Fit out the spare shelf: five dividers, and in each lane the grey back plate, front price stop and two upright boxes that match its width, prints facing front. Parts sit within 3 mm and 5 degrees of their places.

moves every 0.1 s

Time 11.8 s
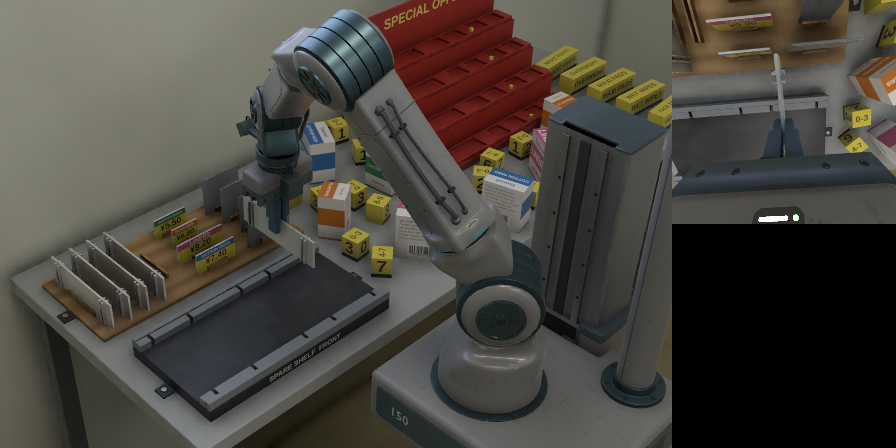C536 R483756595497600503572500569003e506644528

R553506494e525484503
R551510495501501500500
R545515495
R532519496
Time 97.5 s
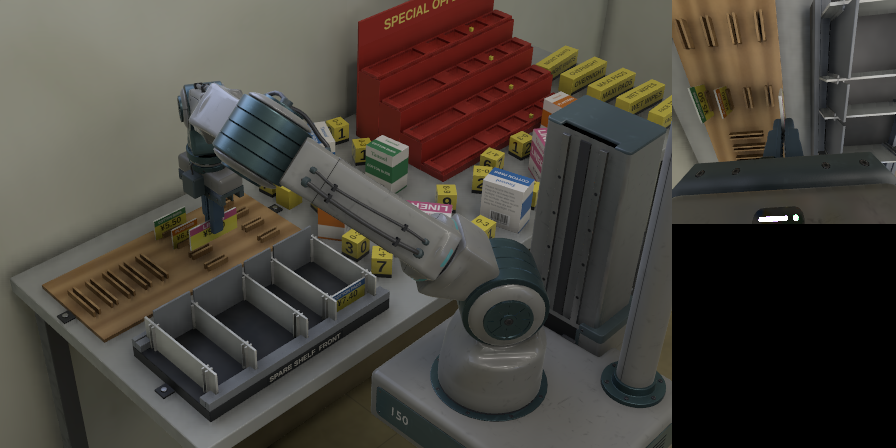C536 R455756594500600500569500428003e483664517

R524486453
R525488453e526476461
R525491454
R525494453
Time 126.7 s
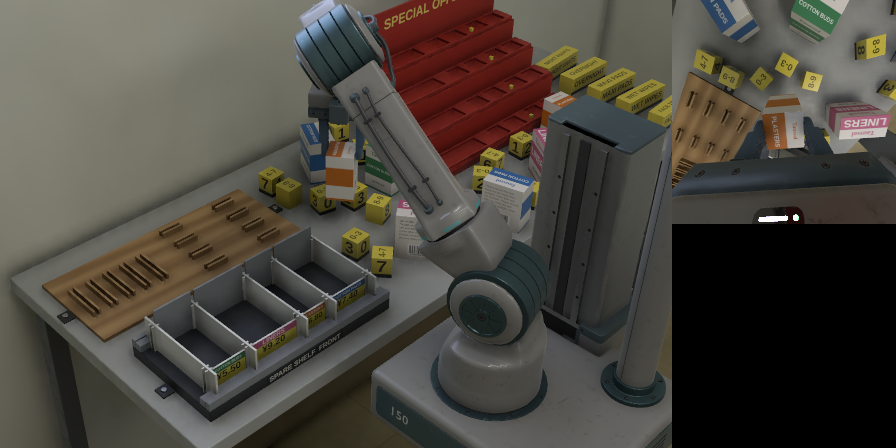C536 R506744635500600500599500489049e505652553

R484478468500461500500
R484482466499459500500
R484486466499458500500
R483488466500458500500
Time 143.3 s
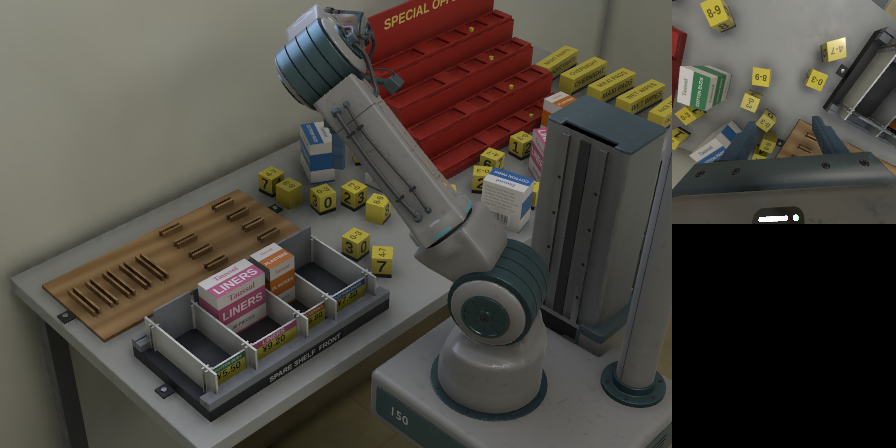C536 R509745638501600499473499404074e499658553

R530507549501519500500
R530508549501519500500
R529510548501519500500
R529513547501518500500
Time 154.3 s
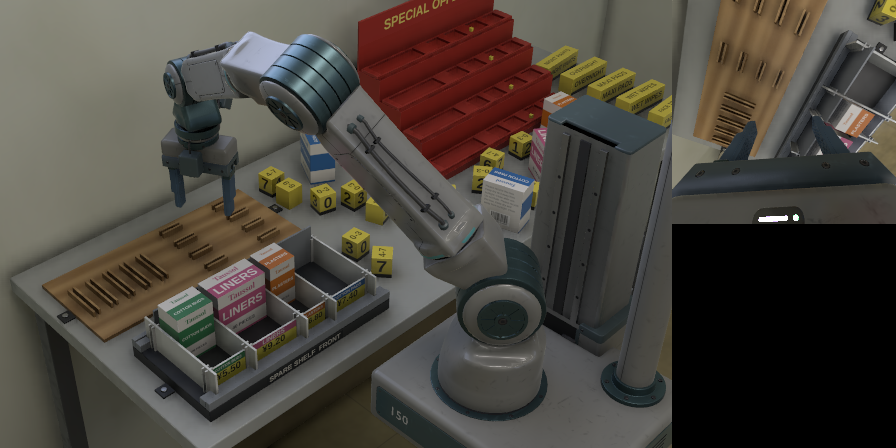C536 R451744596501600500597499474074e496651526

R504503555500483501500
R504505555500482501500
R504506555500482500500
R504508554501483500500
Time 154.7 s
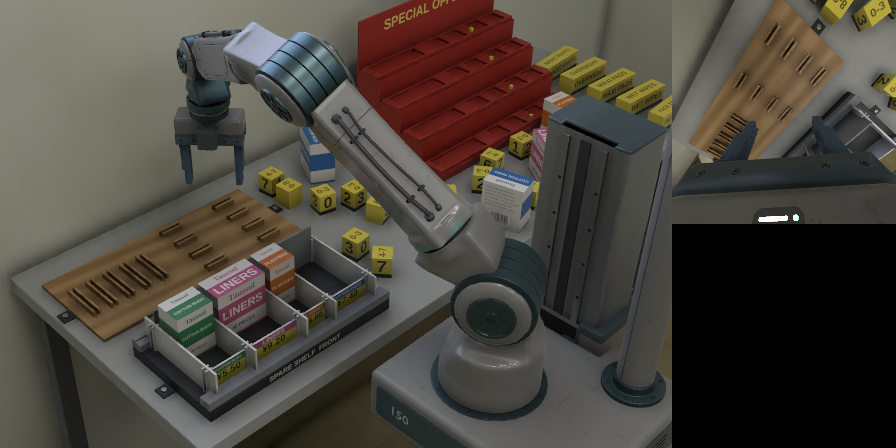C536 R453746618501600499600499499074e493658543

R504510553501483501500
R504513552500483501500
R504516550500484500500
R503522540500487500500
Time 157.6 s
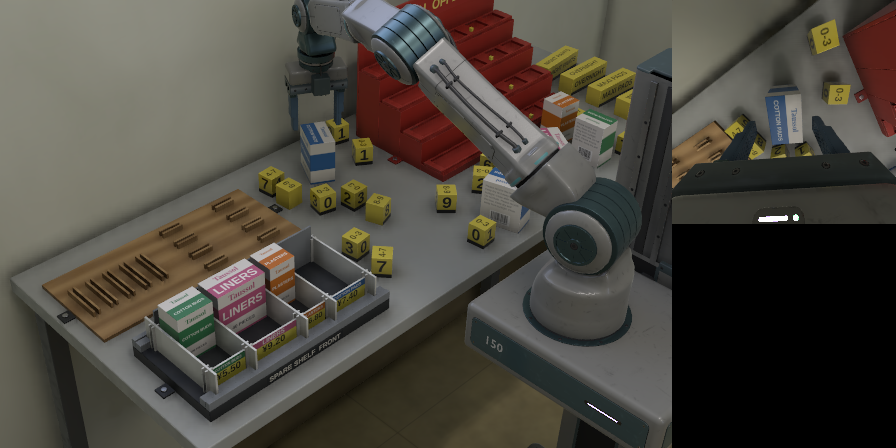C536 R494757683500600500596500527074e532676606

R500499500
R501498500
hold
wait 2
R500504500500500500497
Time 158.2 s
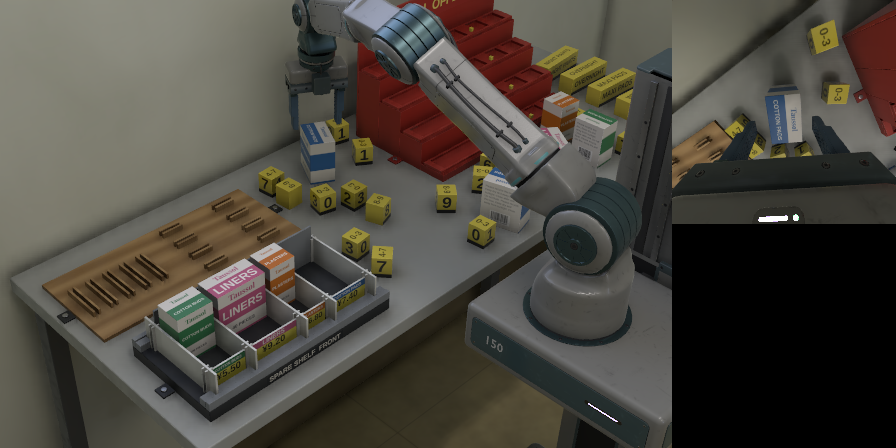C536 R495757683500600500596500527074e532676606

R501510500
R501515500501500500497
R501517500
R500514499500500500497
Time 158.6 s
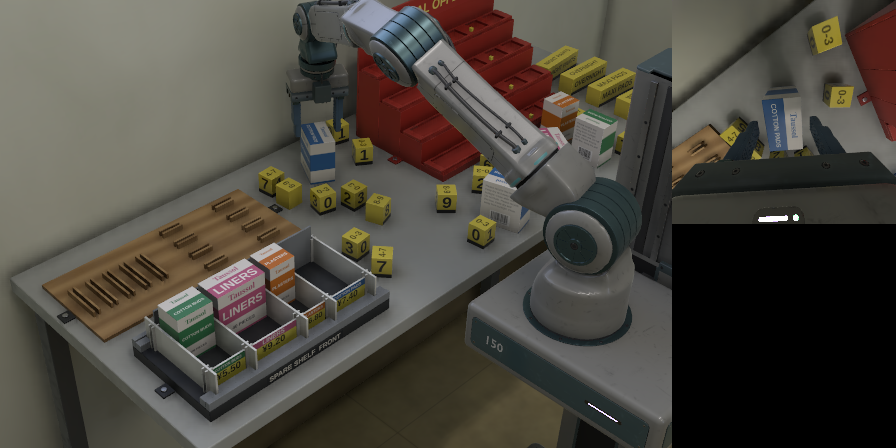C536 R495762683500600501596500527068e531678606

R500510500
R500505500500500500497
hold
R500500499500500500497
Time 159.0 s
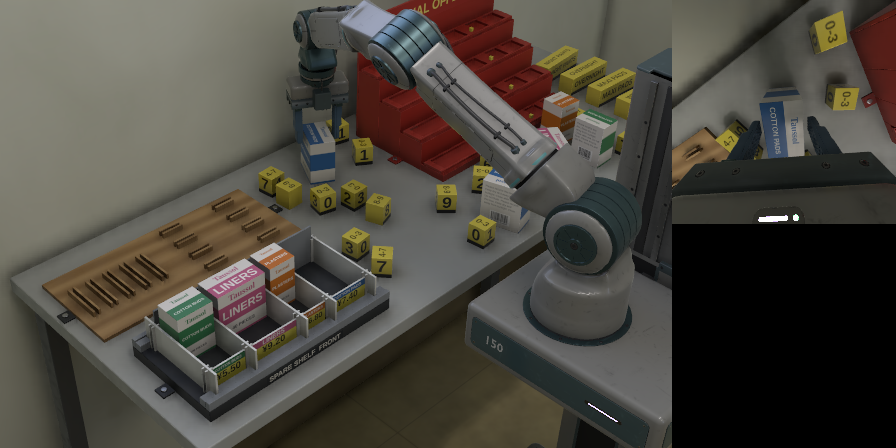C536 R495765683500600501596500527062e531679607

hold
R500500500500500500497
hold
R500500500500500500497
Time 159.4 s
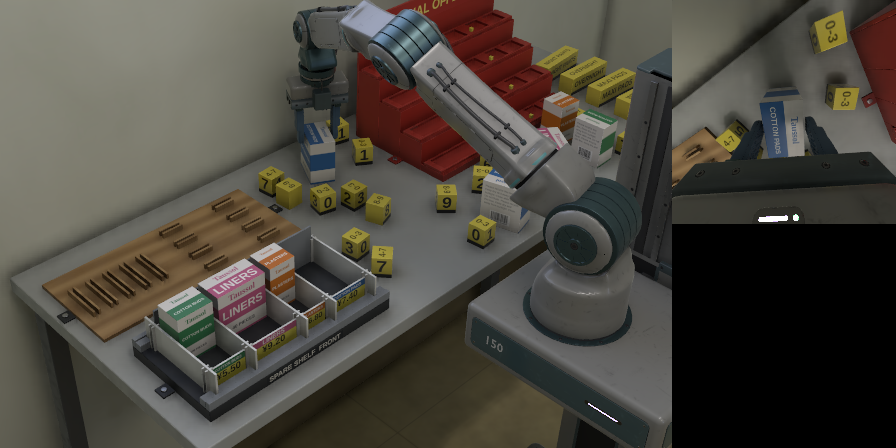C536 R495765683500600500596500527056e531679607

hold
R500500500500500500497
hold
R500500500500500500497
hold
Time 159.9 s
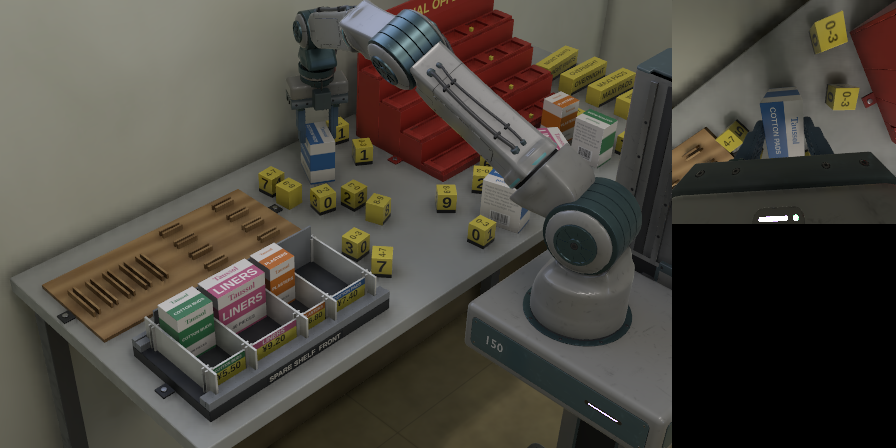C536 R495765683500600500596500527049e531679607

hold
hold
R500500500500500500497
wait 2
R500485499
R500471499
R500459499
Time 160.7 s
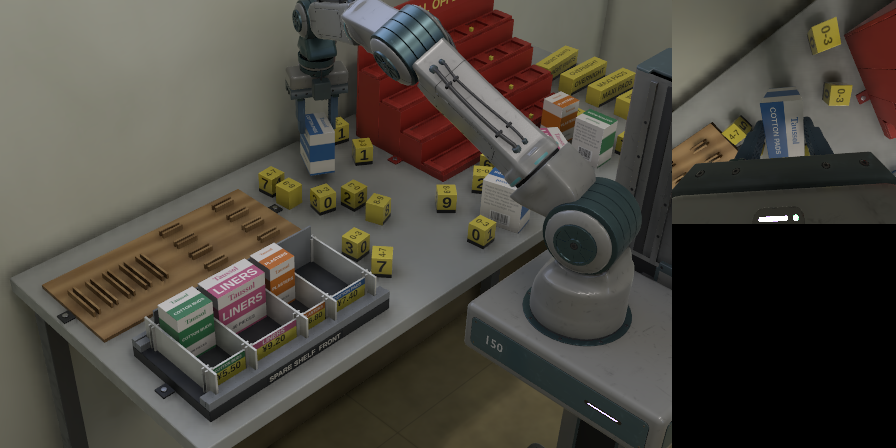C536 R495757682500600500596500527049e532677606

R501459497500498500500
R500462488500491500500
R499468475500484499500
R498472462500476499500
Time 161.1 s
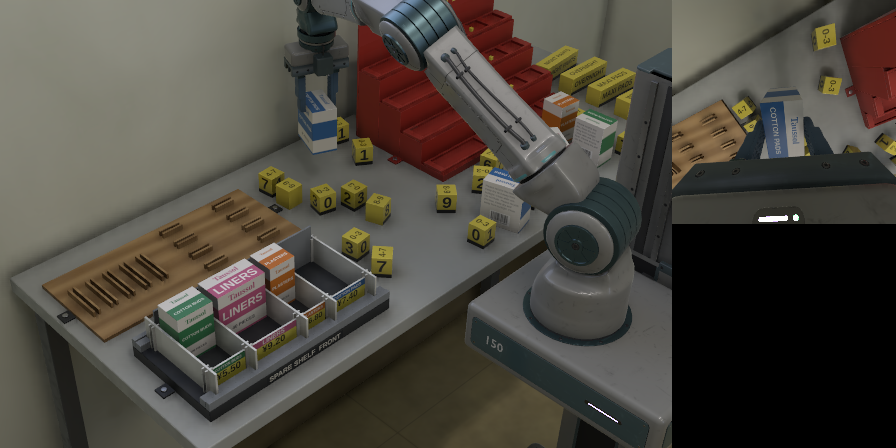C536 R495743676500600501591500541049e535668601

R498476454500471500500
R499479450500468500500
R499481448500468500500
R498484447500467499500
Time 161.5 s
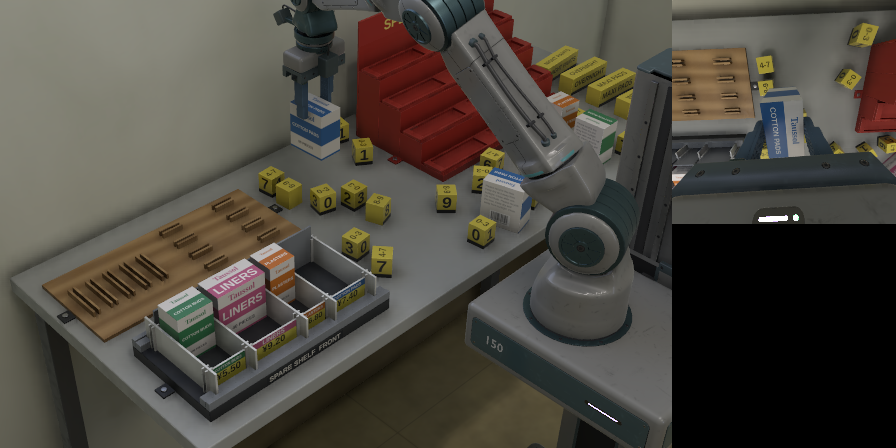C536 R494735656499600501565500576049e541653587

R498486447500466499500
R498487447500466500500
R498488447499466500500
R499490446499466500500
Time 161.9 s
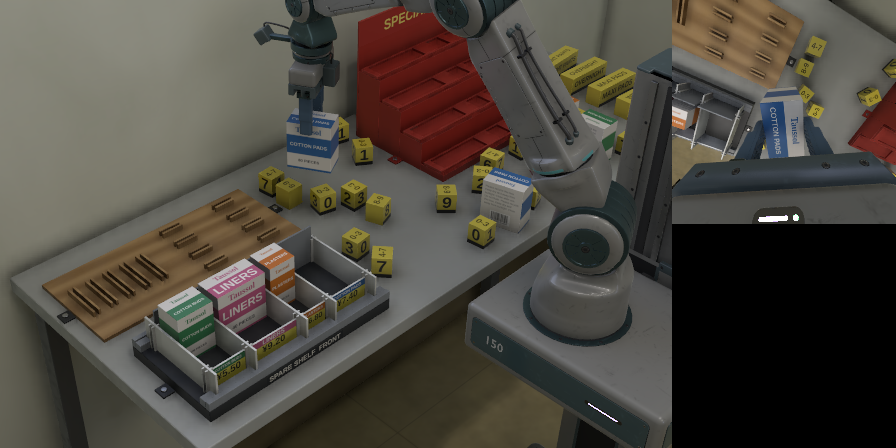C536 R493730634499600500522500598049e550642575

R498491446500466499500
R498493446500466500500
R498494446500466500500
R498497446500466500500
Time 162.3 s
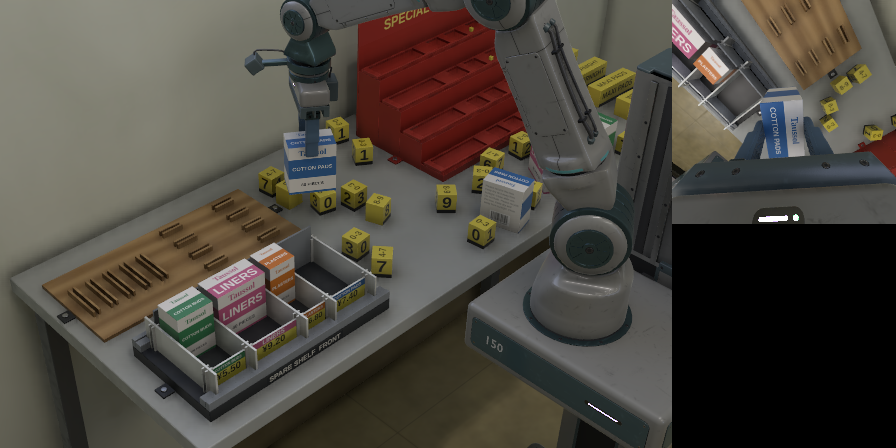C536 R493727612499600500474499597049e559636567

R498499445500466499500
R498504448500467499500
R498509455499471500500
R499515469499480500500
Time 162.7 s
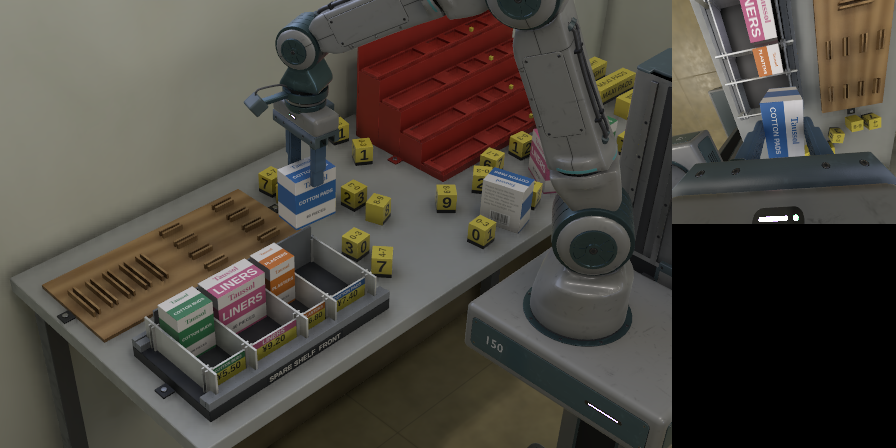C536 R492730592499600499435500576049e565633561

R499517482500489500500
R500512493500496500500
hold
hold
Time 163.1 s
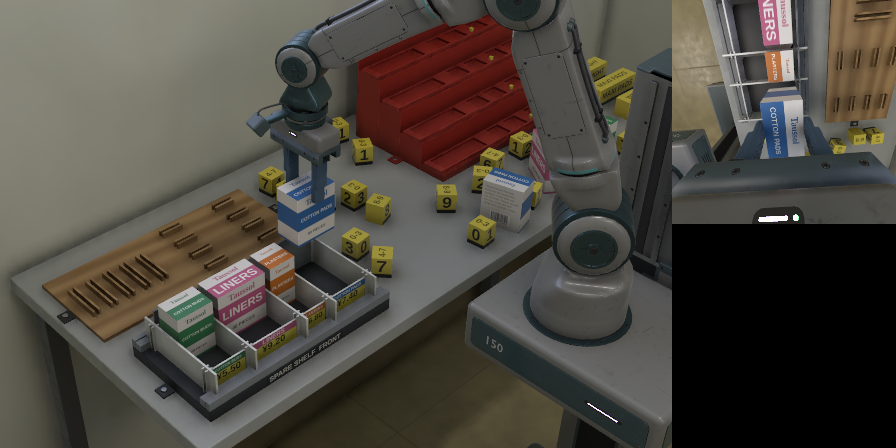C536 R492734589499600500431500572049e564633560

hold
hold
R500501500
R500504499500500499500
R500513499
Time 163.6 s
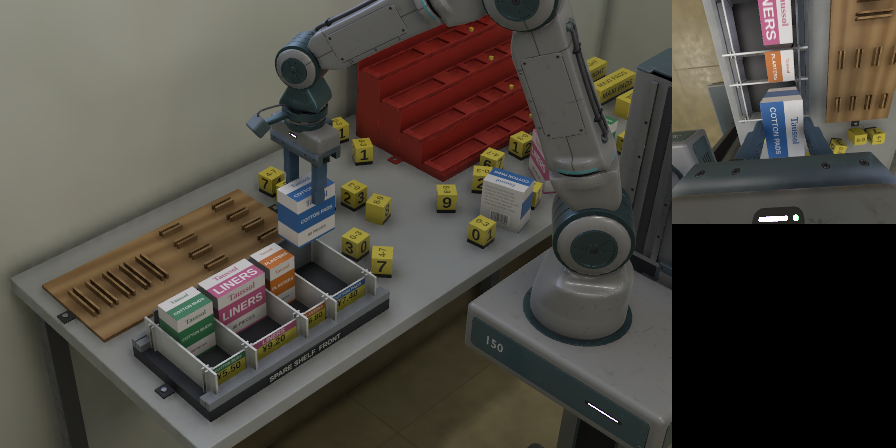C536 R492735589500600499431500572049e564633561

R499523500
R500533500
R500538500
R500539500
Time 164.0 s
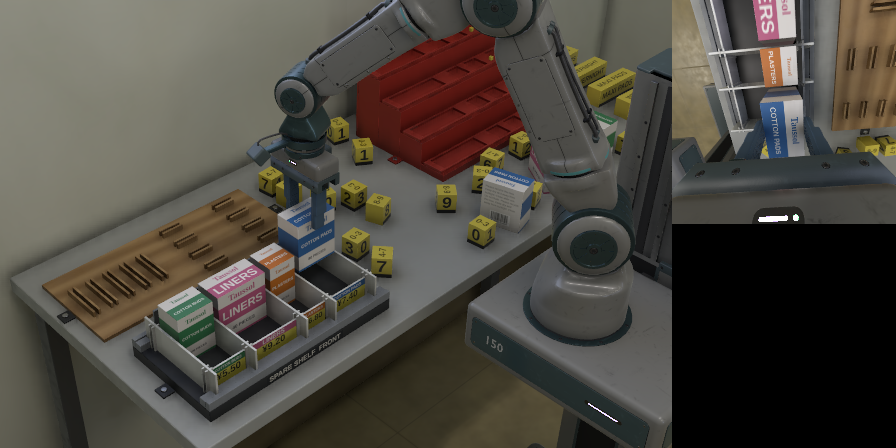C536 R492748589500600499431501572049e558636562

R500535500
R500527500
R500518500
R500511500
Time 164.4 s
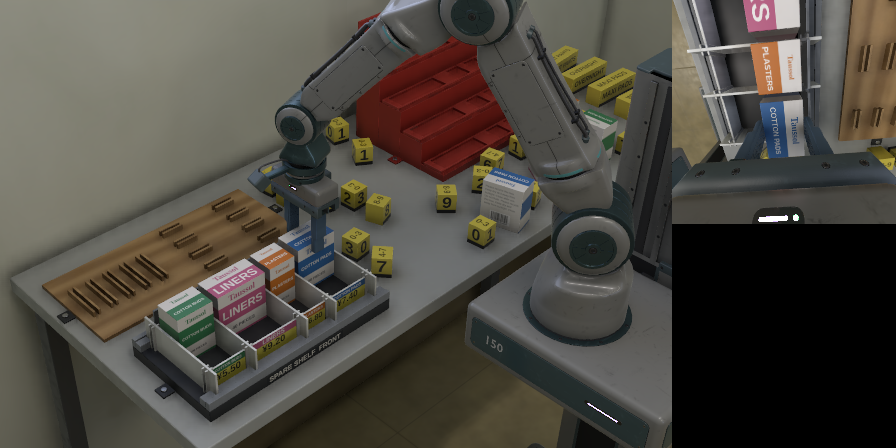C536 R492758589500600499431500572049e551639563

R500506500
hold
hold
R500501499500500500511
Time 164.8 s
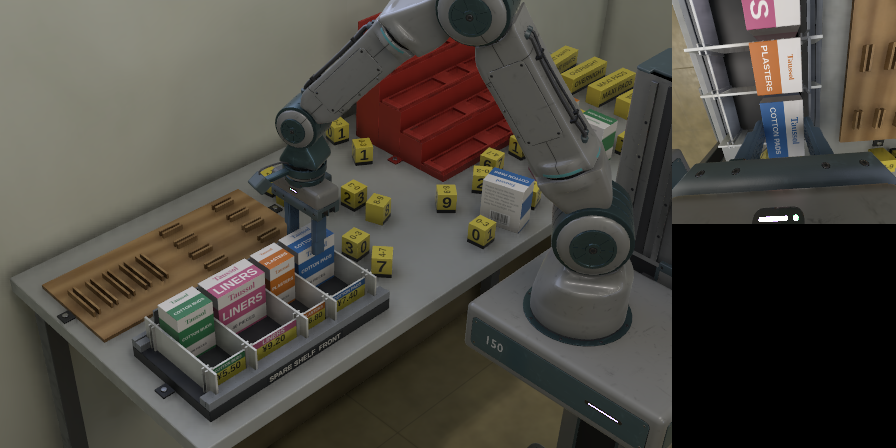C536 R492759589500600499431501572051e550640564

hold
hold
hold
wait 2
R500487500
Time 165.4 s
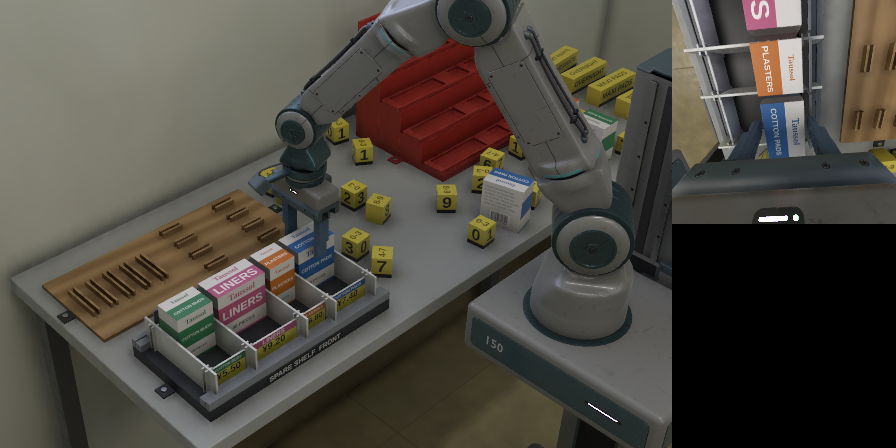C536 R492759589500600499431501572060e550640564

R501475501
R508470504500503500500
R516475509500507500500
R528480517500512500500
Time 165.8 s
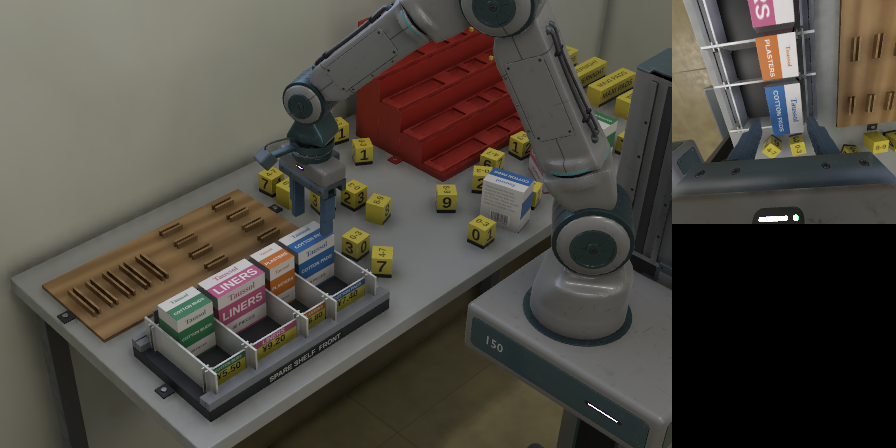C536 R496748592500600499436500577060e558636562

R538484523500516500500
R545488526500518500500
R547492527500519500514
R547495527500520500500
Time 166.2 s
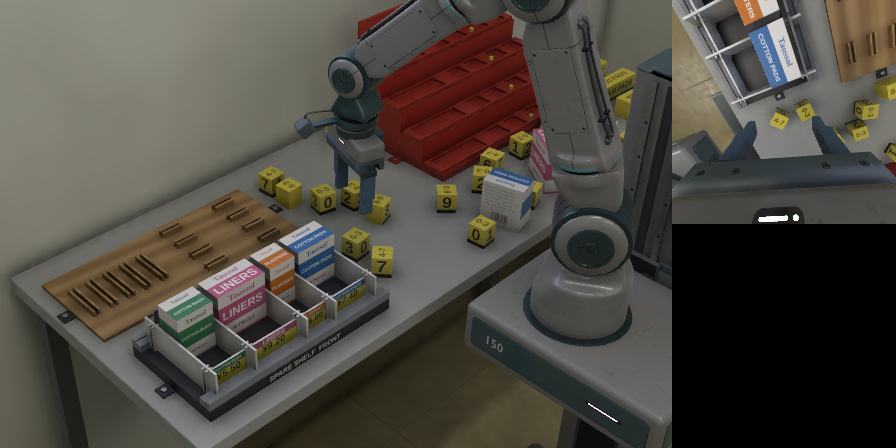C536 R514744602499600499457500590074e570631563

R547496528500520500500
R547498528500519499500
R547499527500519499500
R547501527500520499500
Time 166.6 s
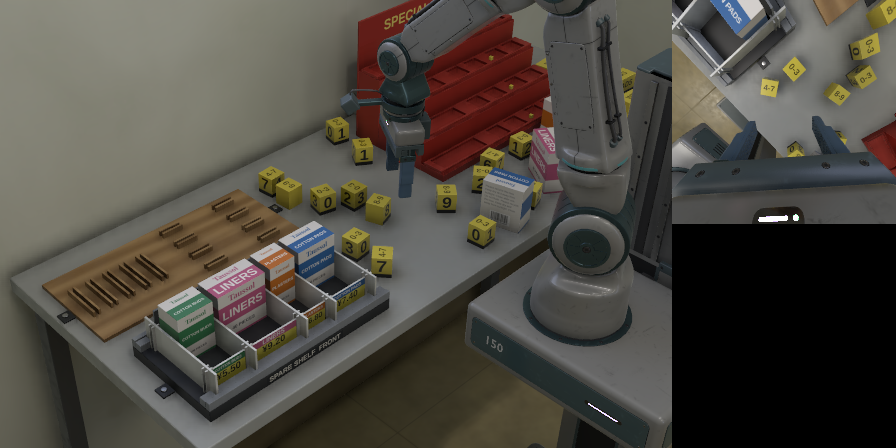C536 R533743613499600499483501599074e579629563

R548502527500520500500
R548503528500519500500
R547504528500519500500
R546505527500519499500
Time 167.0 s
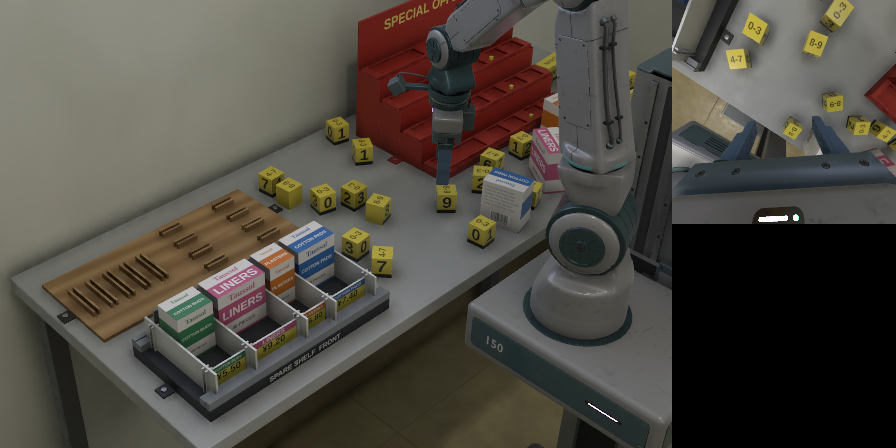C536 R552745624499600499511501599074e584629565

R547507527500520499500
R547509527500520499500
R546511527500519499500
R544514526500518500500
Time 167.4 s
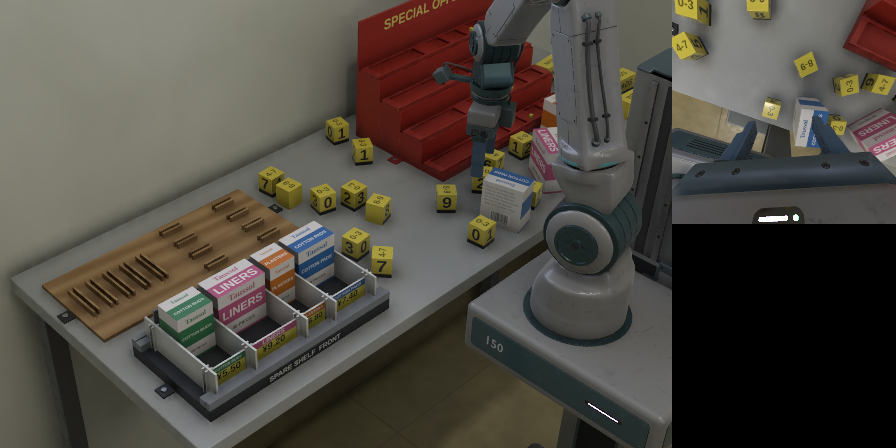C536 R571748635499600499537501593074e582630571

R541517524501517500500
R531520518501513499500
R519519511500508499500
R508513505
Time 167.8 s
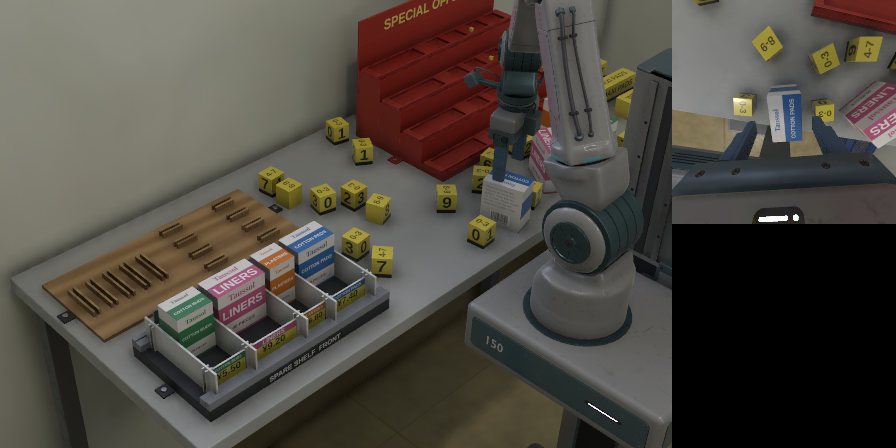C536 R582756642500600499552501585074e577633581

hold
hold
hold
hold
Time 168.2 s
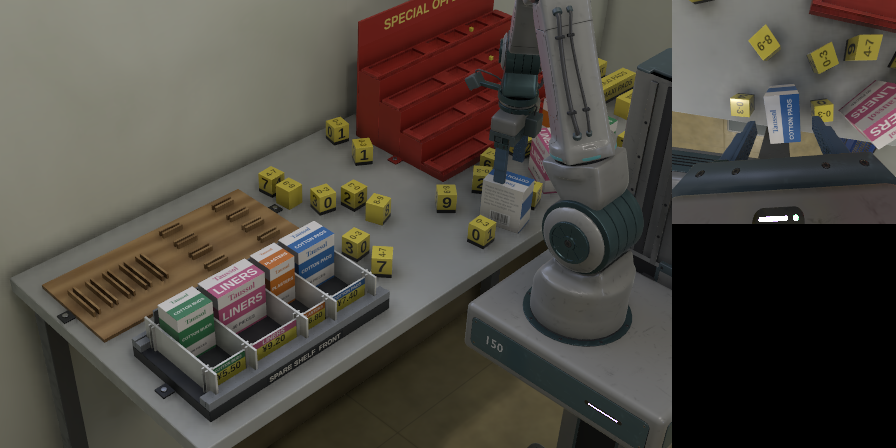C536 R582757642500600499552501585074e576634582

R500505499501500500497
R500510499
R500515499500500501497
R500516500
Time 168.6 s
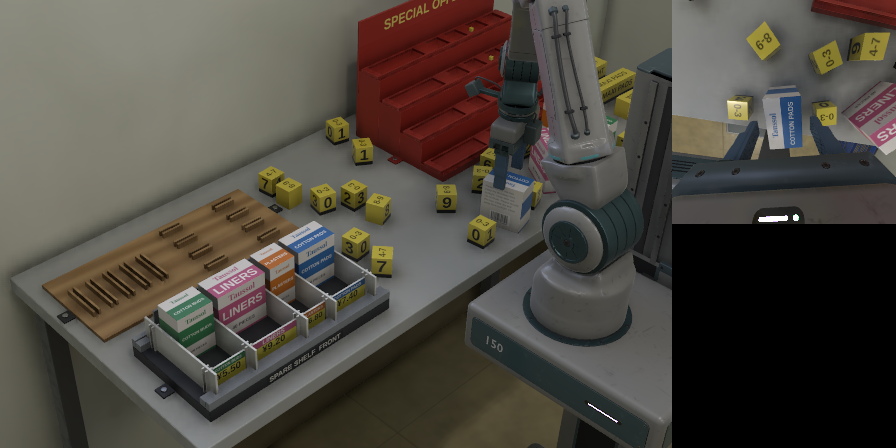C536 R582761642499600500552501585068e575635584

R500514500500500500497
R500510500
R500505500500500500497
R500502500
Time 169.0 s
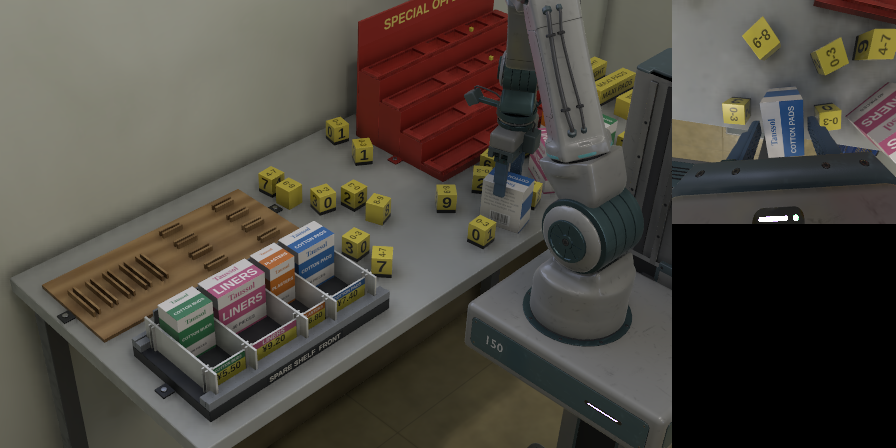C536 R582764642499600500552501585062e574637588

R500500500500500500497
hold
R500500500500500500497
hold
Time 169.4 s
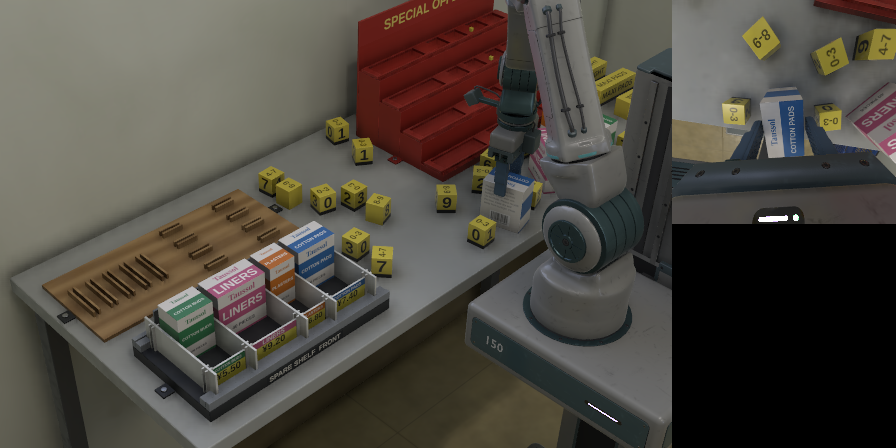C536 R582765642499600500552501585056e574637588

R500500500500500500497
hold
R500500500500500500497
hold
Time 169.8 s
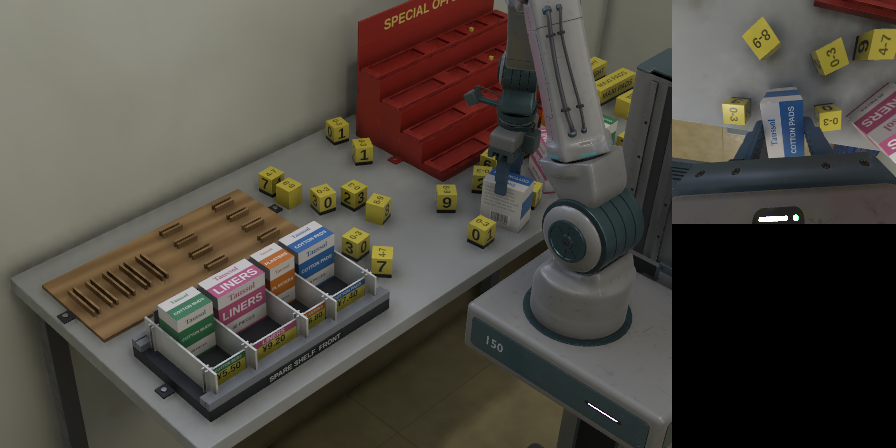C536 R582765642499600500552501585050e574637588

R500500500500500500497
hold
R500500500500500500497
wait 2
R500484500
R500468500
R499458499501501500500
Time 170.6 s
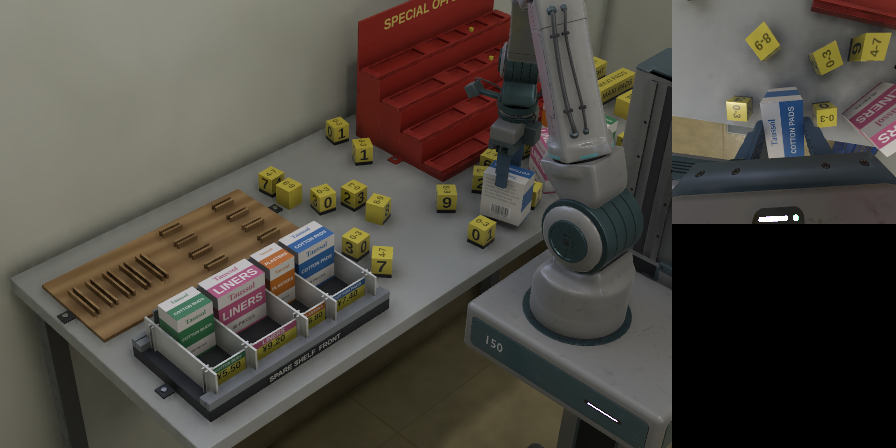C536 R582759642499600500552501585049e576634583

R497459496500503500500
R487463490500509500500
R476469481500515500500
R466474473500522500500
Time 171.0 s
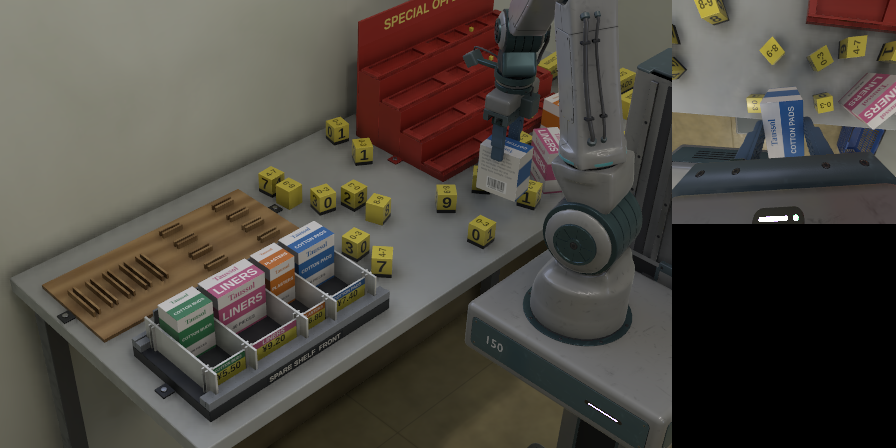C536 R577744638499600500561500579049e585629570

R461477469499526500500
R458480467499529501500
R456483466499529501500
R456485465500530500500
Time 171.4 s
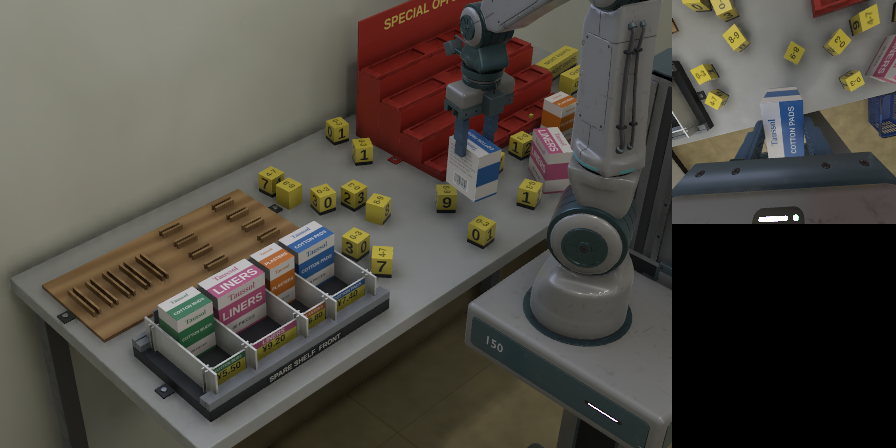C536 R561735625499600500586500551049e596627560

R455487465500530500500
R455488464499530500500
R455489464499530501500
R455491465499531501500
